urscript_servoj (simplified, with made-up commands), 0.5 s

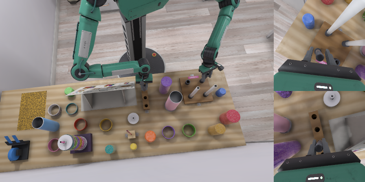R joints 40 39 -85 115 -159 87 101, 448 -158 876, 35 -14 -93, -36 -93 0, 20. L joints 30 48 -59 105 -150 68 58, 558 272 888, 41 1 -91, 6 -100 1, 43. Torso joints 820. Base. Camera 811 -320 1975, -31 9 -95, 40 92 -4
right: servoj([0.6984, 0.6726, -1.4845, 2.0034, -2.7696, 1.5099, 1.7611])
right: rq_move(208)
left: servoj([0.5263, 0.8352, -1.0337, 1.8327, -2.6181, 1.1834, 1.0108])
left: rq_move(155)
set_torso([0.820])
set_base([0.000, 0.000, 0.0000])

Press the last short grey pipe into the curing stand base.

right: servoj([0.7224, 0.6801, -1.4767, 2.0478, -2.7427, 1.5501, 1.7646])
right: rq_move(255)
left: servoj([0.5410, 0.8513, -1.0221, 1.8691, -2.5941, 1.2155, 1.0102])
set_base([0.000, 0.000, 0.0004])
